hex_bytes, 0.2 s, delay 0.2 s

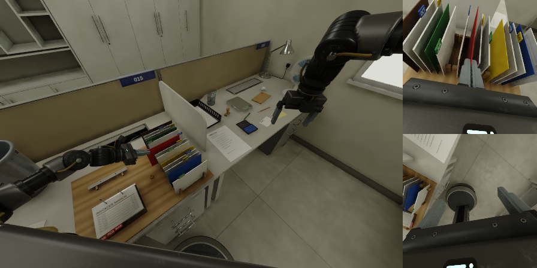R 347 349 399, 0 100 0, 99 0 -12, 110. L -294 595 433, 68 53 51, 60 0 -80, 1. Base. Camera 777, 0 72 69, 100 0 0

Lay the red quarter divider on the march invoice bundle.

8008008008008008000007B680059D800800800FED800800800
